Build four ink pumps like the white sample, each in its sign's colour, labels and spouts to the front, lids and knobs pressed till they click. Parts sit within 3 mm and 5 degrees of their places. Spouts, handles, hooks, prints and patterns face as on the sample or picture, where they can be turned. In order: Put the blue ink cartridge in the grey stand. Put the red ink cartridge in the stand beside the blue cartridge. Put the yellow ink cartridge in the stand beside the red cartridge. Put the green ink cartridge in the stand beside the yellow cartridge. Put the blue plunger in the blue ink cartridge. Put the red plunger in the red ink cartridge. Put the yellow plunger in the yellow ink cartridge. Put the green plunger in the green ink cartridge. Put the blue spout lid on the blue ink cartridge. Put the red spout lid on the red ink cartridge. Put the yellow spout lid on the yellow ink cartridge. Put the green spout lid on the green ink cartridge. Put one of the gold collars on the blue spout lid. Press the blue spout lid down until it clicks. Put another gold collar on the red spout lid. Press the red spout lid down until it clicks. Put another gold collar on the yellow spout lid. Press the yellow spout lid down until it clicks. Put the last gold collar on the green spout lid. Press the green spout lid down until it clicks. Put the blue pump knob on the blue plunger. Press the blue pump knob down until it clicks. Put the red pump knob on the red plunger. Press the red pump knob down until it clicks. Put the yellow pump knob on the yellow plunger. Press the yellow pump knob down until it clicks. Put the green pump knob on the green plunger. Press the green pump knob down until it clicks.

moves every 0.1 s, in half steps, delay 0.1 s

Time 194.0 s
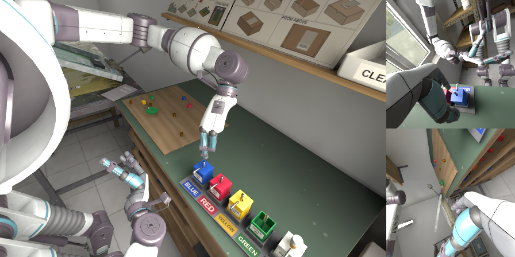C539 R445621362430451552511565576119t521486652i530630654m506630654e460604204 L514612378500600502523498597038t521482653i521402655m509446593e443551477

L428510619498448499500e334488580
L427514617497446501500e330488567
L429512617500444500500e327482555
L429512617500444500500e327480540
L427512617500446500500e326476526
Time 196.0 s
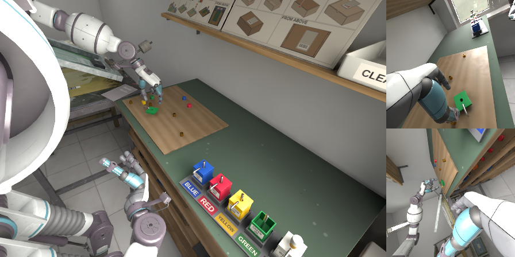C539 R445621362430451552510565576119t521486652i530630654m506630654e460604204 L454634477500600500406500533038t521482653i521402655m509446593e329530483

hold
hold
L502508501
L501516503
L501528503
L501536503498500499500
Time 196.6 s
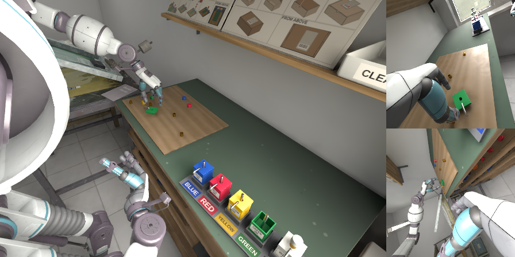C539 R445621362430451552510565576119t521486652i530630654m506630654e460604204 L454636477500600500405500533038t521482653i521402655m509446593e330531484

L502538501
L500532500
L500522500
L500514500
L500506500
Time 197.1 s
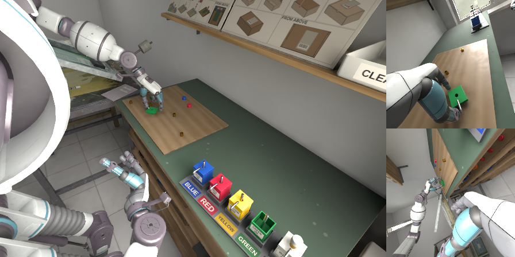C539 R445621362430451552510565576119t521486652i530630654m506630655e460604204 L454644477500600499406501533038t521482653i521402655m509446593e333534485

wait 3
Lt500498500i500502500
Lt500495500i500505500
hold
Lt500496500i501505500
Lt500496500i501506500
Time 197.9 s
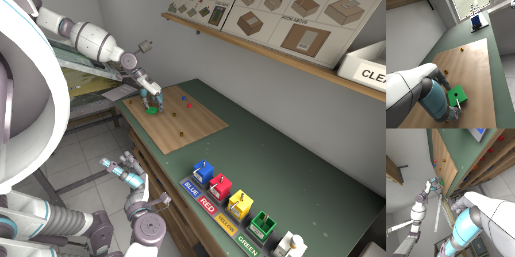C539 R445621362430451552510565576119t521486652i530630654m506630655e460604204 L454644477500600499405501533033t522478653i521405655m509446593e333534485

Li501506500
Lt500497500i500506500
Lt500498500i500503500
Lt501492499i501509498m500500497
Lt501485498i502515497m500501496
L499500502t501484497i502516497
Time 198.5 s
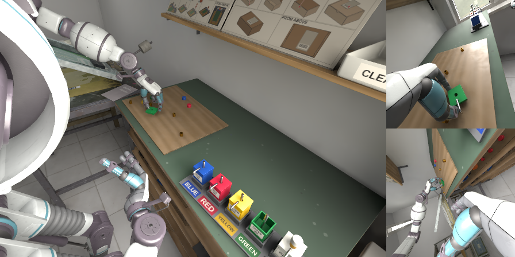C539 R445621362430451552510565576119t521486652i530630654m506630655e460604204 L454644477501600499405501533028t521476653i522410655m509446591e333534485

L500490500t501482497i502516497m500500496
L503476499i502517497m500500496
L510454487500498500500m500500496
L520440469500494500500m500500496
L539438438500490500500
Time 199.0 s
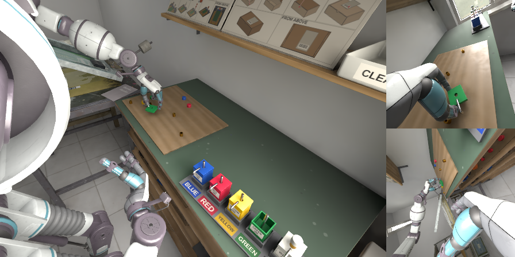C539 R445621362430451552510565576119t521486652i530630654m506630655e460604204 L455638476500600499405501532026t521475653i522411655m509447585e331532484

L554444412500486500500m500500496e523500512
L567452394500484500500
L571460389500482500500m500499497
L572470385499480502500
L572476385500478500500
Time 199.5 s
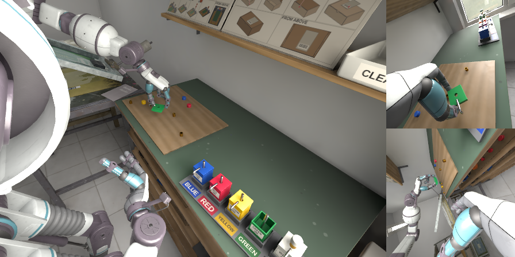C539 R445621362430451552510565576119t521486652i530630654m506630654e460604204 L469626452500600500402500519027t521475653i522411655m509446580e343536489

L575478384500476500500m500498499
L573478383499476497500e619562518
L573478383498476499500e636564512
L572478385500476500500e651568503
L573480383500476500500e665576490
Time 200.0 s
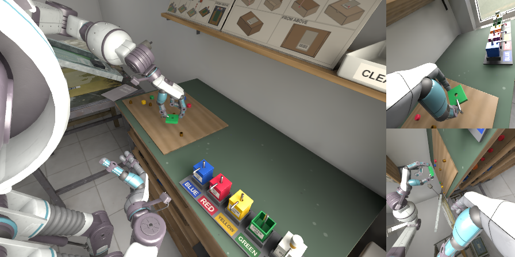C539 R445621362430451552510565576119t521486652i530630654m506630654e460604204 L488620424500600499400500498028t521475653i522411655m509444579e374552493

L573480383501476498500e671574475
L573480383503474499500e682570460
L573480383502474501500e685564443
L573480383502474501500e685560428
L573480383502476501500e677552414
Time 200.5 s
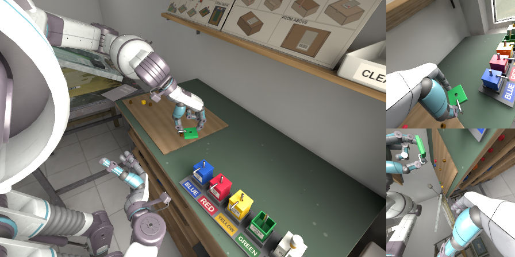C539 R445621362430451552510565576119t521486652i530630654m506630655e460604204 L504615398500600499402500479028t521475653i522411655m509444579e409566486

L573480383502476501500e669542402
L573478383500476500500e659532391
L573480383501476498500e648526382
L572480385503478499500e638512378
L572480385502478501500e641462388
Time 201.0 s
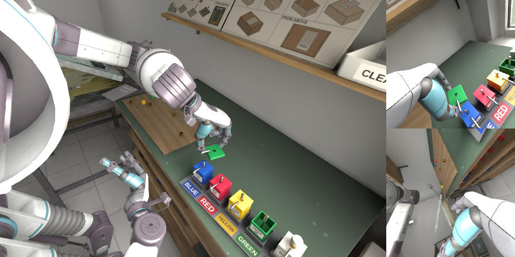C539 R445621362430451552510565576119t521486652i530630654m506630654e460604204 L523610369500600499409500458028t521475653i522411655m509444579e450576461

L572480385500478500500e645406398
L572486385501480498500e638372400
L572490387501482498500e616390390
L567498394500484500500e583442385
L559512406500486500500e554492393
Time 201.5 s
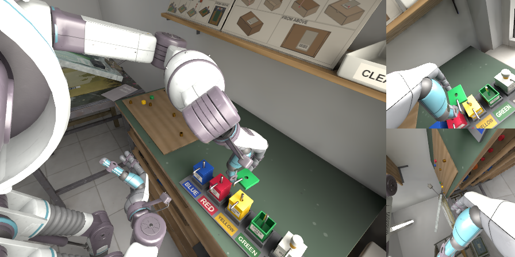C539 R445621362430451552510564576119t521486652i530630654m506630655e460604204 L541606340501600500418501442028t521475653i522411655m509444579e484557433

L545526430498490499500e531514416
L531534452498492499500
L516534478
L505526493
L500514500499500497500
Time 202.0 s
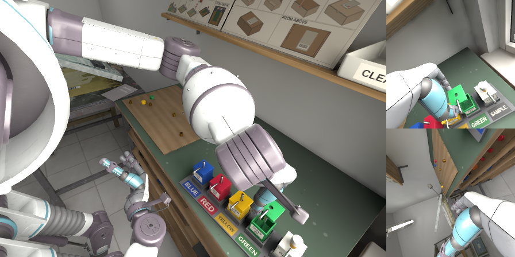C539 R445621362430451552510565576119t521486652i530630654m506630655e460604204 L552613323500600500424500435028t521475653i522411655m509444579e492558414

hold
hold
hold
L500502500
L499506502500498500500
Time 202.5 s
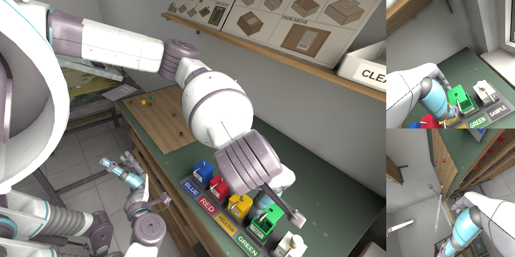C539 R445621362430451552510565576119t521486652i530630654m506630654e460604204 L552614323501600500424500435028t521475653i522411655m509444579e492559414

L499510502500494500500
L498512499498494499500
L498512499
L500512500
L500512500
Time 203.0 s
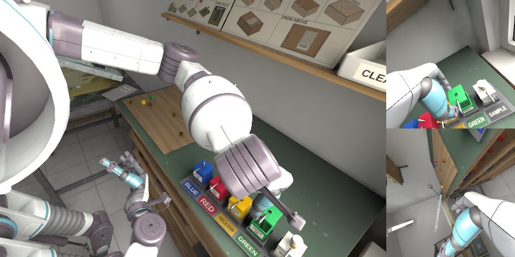C539 R445621362430451552510565576119t521486652i530630654m506630655e460604204 L551616323501600499426500433028t521475653i522411655m509444579e491561413

L500512500
L500512500
L502512501
L500512500
L500512500
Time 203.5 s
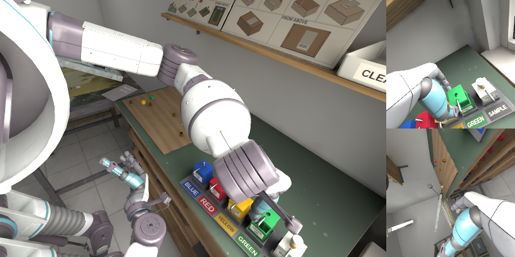C539 R445621362430451552510565576119t521486652i530630654m506630655e460604204 L551620323501600499426500433028t521475653i522411655m509444579e491563413

L500512500e501498498
L500512500e501502498
L500510500e497514497
L498512499e491528496
L500510500e489530495
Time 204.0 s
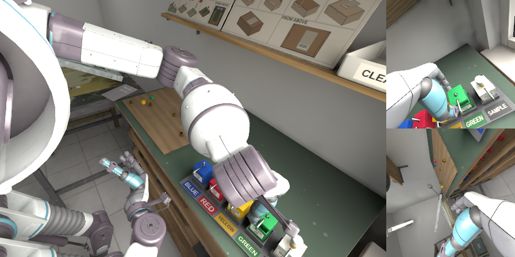C539 R445621362430451552510565576119t521486652i530630654m506630655e460604204 L551623323501600499426500433028t521475653i522411655m509444579e490566413

L500512500e489526495
L500514500t502482497i502516497e493520497
L500512500
hold
hold
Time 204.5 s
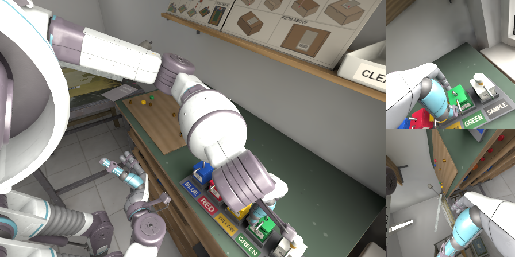C539 R445621362430451552510565576119t521486652i530630654m506630654e460604204 L551626323501600499426500433028t521475653i522410655m509444579e488570412

hold
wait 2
L499502502498502499500
L499506502
L499510502499502497500
L499510502
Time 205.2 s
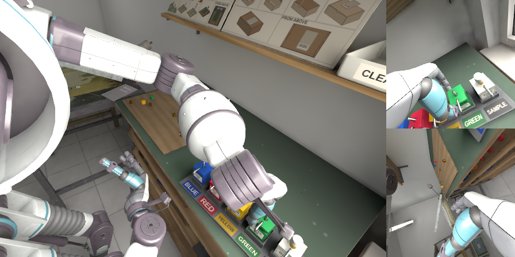C539 R445621362430451552510565576119t521486652i530630654m506630654e460604204 L551627323502600498425500433028t521475653i522410655m509444579e488570413

L500510500e491520501
L500508500e490520498
hold
hold
hold
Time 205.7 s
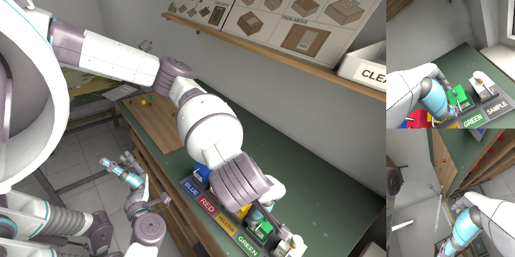C539 R445621362430451552510565576119t521486652i530630654m506630655e460604204 L551628324502600498425500434028t522475653i522410655m509444579e486573413

hold
Lt501489498i501511498
Lt500497500i500503500
Lt500501500i500499500
hold
Lt500501500i500499500
Lt500501500
Lt500504500i499497500
Lt500507499i499492499m500501505
Lt500506500m500502509
Lt500502500i500496500m500502509
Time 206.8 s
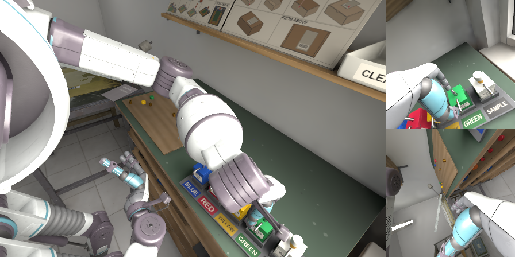C539 R445621362430451552510565576119t521486652i530630654m506630654e460604204 L551628324502600498425501434037t521482653i521403655m509445581e486573413

Lm500501508
Lm500500505
L500496500i500501500m500500504
L500486500
L500468500
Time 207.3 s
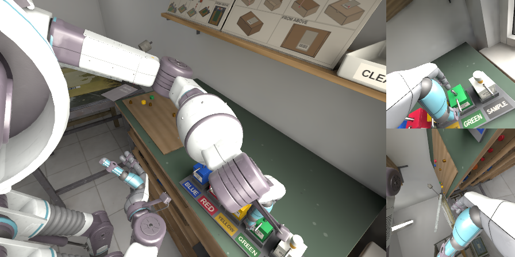C539 R445621362430451552510565576119t521486652i530630654m506630654e460604204 L551628324502600498425501434038t521482653i521401655m509446592e486573413

L500446500
L497432507500504500500e509468515
L484434528500508500500e501466539
L468448556499514502500e485470572
L452466588501520503500e463478608
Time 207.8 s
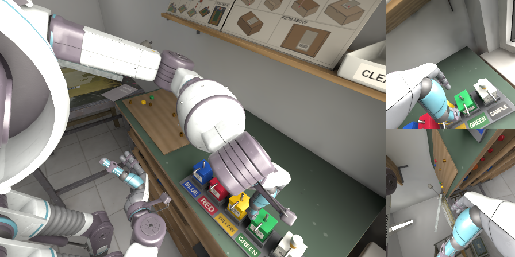C539 R445621362430451552510564576119t521486652i530630654m506630655e460604204 L550615325503600498424501436038t521482653i521402655m509446593e487568416

L440480611502526501500e440476636
L432494625502530501500e417476650
L428504628499532502500e400474653
L428510628499534502500e384472651
L429514626501536503500e369470644
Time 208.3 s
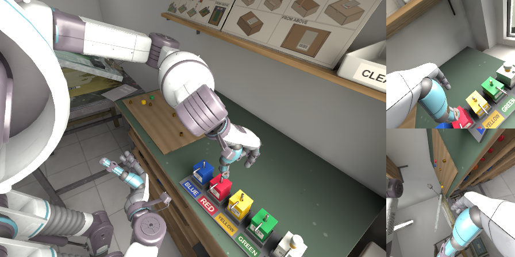C539 R445621362430451552511565576119t521486652i530630654m506630654e460604204 L534611355502600499410501457038t521482653i521402655m509446593e466560456

L429512626501538503500e354464636
L429516626501540503500e340460626
L429516626499540502500e328456614
L429516626499538502500e320452597
L429516626499538502500e316448581
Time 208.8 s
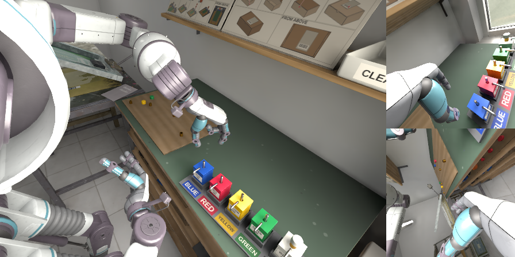C539 R445621362430451552511565576119t521486652i530630654m506630655e460604204 L516614386501600500401501489038t521482653i521402655m509446593e426550486

L429522626499536502500e318448562
L430532625499536502500e325452543
L434540620499532502500e343456527
L441554608499528502500e375470512
L454564589499522502500e411482506
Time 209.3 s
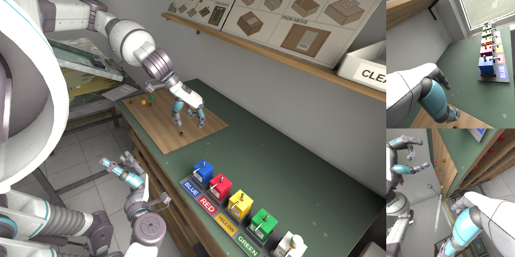C539 R445621362430451552511565576119t521486652i530630654m506630655e460604204 L500620414501600501402501517038t521482653i521402655m509446593e392540495

L469568558499518502500
L483562534499512502500
L492548514499508502500
L498530506
L500514500
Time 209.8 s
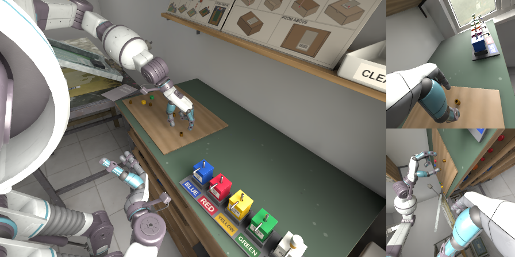C539 R445621362430451552510565576119t521486652i530630654m506630654e460604204 L493636427500600500405500532038t521482653i521402655m509446593e379540496

hold
hold
L501504498i500501500
L503510499t500496500i500505500
L503520499501500498500t500493500i501508500
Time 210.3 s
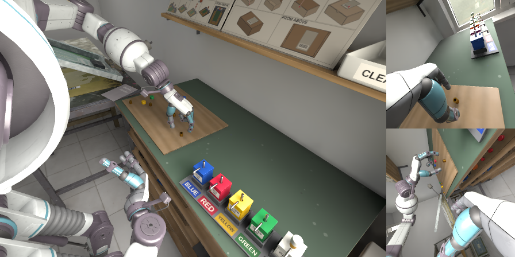C539 R445621362430451552510565576119t521486652i530630654m506630654e460604204 L493637427500600500405500532038t521482653i521402655m509446593e380541496

L502526501t500490500i501510500
L500528500t500489500i501511500
L500522500t500490500i501506500
L500516500t500492500i501506500
L500508500t500497500i501504500
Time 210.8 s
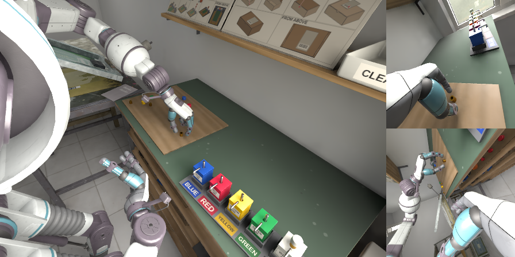C539 R445621362430451552510565576119t521486652i530630654m506630654e460604204 L493643427500600500405500532018t521469653i523415655m509446593e381544495

L500504500t500501500i500502500
Lt500496499i500506499m500500499
Lt500499500i500501500m499500500
Lt500496499i500504499
Lt499500500i500498500
Lt500498500i500502500
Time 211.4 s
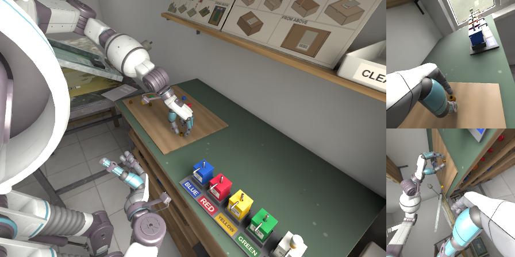C539 R445621362430451552510565576119t521486652i530630654m506630654e460604204 L493644427500600500405500532011t521464653i523421654m508446593e381545495

Lt500497501i500502501
Lt500496500
Lt500495500i500505500
Lt500495500i501506500
Lt500496500i501506500
Lt500500499i500501500
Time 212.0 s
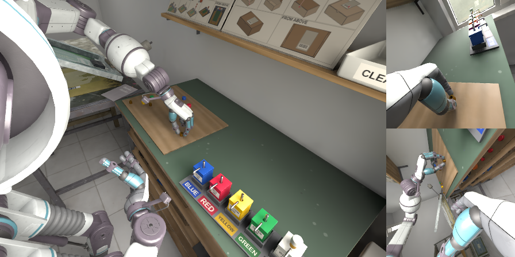C539 R445621362430451552510565576119t521486652i530630654m506630655e460604204 L493644427500600500405500532003t521459653i524426655m508446593e381545495

Lt500497499i500504499
Lt501493498i501507497m501500497
Lt501490498i501509497m501500496
L500494500
L500484500t501490497i501509497m500500496e499486502
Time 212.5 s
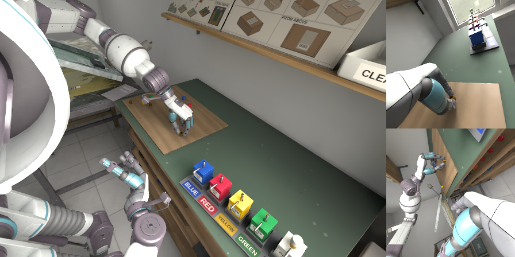C539 R445621362430451552510565576119t521486652i530630654m506630654e460604204 L493644427500600500405500532001t521458653i524428655m509446590e381545495

L503468493m500500496e503480503
L509454478500504500500m500500496
L516444452498510499500m500500496
L527434427498516499500
L534430404500520500500m500500496e580480501
